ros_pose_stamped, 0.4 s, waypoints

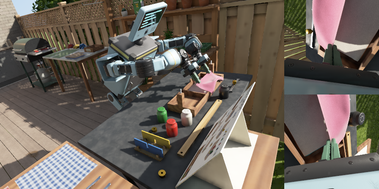R 587 15 894, 58 0 -82, 82 -1 58, 2. L 588 190 891, 57 0 -82, -82 0 -57, 2. Base. Camera 1022 -999 1425, -61 64 -47, 77 61 -17
right_pose: {position: {x: 0.5866, y: 0.0146, z: 0.8945}, orientation: {x: 0.676, y: 0.672, z: 0.213, w: 0.214}}
right_gripper: {position: 0.0017}
left_pose: {position: {x: 0.5882, y: 0.1901, z: 0.8915}, orientation: {x: -0.674, y: 0.676, z: -0.210, w: 0.212}}
left_gripper: {position: 0.0017}
base: {forward: 0.0000, left: 0.0000, turn_left: 0.000}

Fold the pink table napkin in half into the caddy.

right_pose: {position: {x: 0.5583, y: 0.0138, z: 0.8777}, orientation: {x: 0.677, y: 0.672, z: 0.212, w: 0.214}}
right_gripper: {position: 0.0000}
left_pose: {position: {x: 0.5593, y: 0.1897, z: 0.8748}, orientation: {x: -0.675, y: 0.676, z: -0.208, w: 0.212}}
left_gripper: {position: 0.0000}
base: {forward: 0.0000, left: -0.0002, turn_left: 0.000}
